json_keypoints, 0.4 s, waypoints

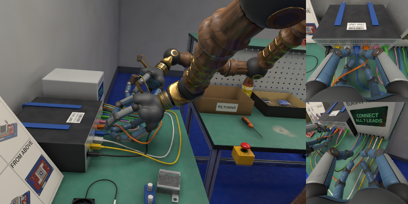R 672 -433 60, 63 54 -56, -18 -59 -78, 36, tips 0 -28 179, 28 0 179, 0 27 179, -27 0 179. L 756 -186 65, 83 -8 -55, 32 -74 59, 23, tips 0 20 179, 20 0 178, 0 -22 179, -23 0 179. Camera 745 492 454, -15 -91 -39, -99 13 8
{"right": {"points": [597.1, -498.0, 126.7, 677.3, -416.1, 81.5, 667.0, -449.2, 37.7], "thumb": [0.0, -27.9, 179.1], "index": [27.5, 0.0, 179.0], "middle": [0.0, 27.5, 179.0], "ring": [-27.5, 0.0, 178.9]}, "left": {"points": [656.4, -176.7, 130.9, 762.9, -202.1, 77.4, 749.3, -170.4, 52.3], "thumb": [0.0, 20.1, 178.8], "index": [20.4, -0.1, 178.5], "middle": [-0.3, -22.2, 178.6], "ring": [-22.6, -0.2, 179.4]}}

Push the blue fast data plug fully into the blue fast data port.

{"right": {"points": [596.6, -498.1, 126.7, 676.9, -416.3, 81.5, 666.6, -449.3, 37.7], "thumb": [0.0, -27.8, 179.1], "index": [27.9, 0.0, 179.1], "middle": [0.0, 27.9, 179.1], "ring": [-27.8, 0.0, 179.1]}, "left": {"points": [634.8, -182.0, 147.1, 731.6, -207.5, 77.1, 712.8, -173.3, 53.5], "thumb": [0.0, 21.8, 178.8], "index": [21.2, -0.1, 178.6], "middle": [-0.3, -23.2, 178.7], "ring": [-24.5, 0.5, 178.4]}}
